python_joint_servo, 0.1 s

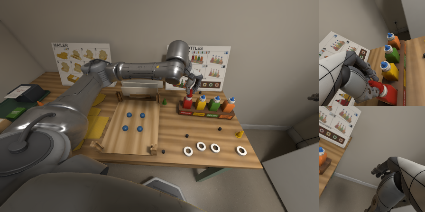R joints 52 105 -42 107 -87 59 -155, 538 -439 247, 0 0 -100, 100 0 0, 104, tips 9 -10 133, 25 112 135, 6 113 135, -11 113 131. L joints 69 45 -58 124 57 -77 51, 591 10 160, 0 0 -100, -77 64 0, 12, tips 16 -35 134, 27 -62 136, 7 -63 135, -11 -46 61. Torso joints 694. Base. Camera 129 24 530, 62 22 -75, 33 -94 0
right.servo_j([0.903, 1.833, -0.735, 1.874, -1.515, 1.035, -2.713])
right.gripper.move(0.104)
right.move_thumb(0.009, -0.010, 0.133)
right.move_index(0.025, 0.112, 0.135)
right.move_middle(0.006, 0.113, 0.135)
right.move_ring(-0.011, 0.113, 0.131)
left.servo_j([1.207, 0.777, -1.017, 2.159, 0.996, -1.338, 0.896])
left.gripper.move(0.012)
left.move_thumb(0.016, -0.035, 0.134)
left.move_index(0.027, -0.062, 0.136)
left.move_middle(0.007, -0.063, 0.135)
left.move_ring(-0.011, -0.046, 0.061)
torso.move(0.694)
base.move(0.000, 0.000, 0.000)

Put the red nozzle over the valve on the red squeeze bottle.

right.move_middle(0.007, 0.113, 0.135)
left.servo_j([1.201, 0.772, -1.027, 2.156, 0.985, -1.339, 0.895])
left.gripper.move(0.000)
left.move_thumb(0.016, -0.044, 0.132)
left.move_index(0.024, -0.055, 0.133)
left.move_middle(0.007, -0.061, 0.134)
left.move_ring(-0.011, -0.047, 0.060)
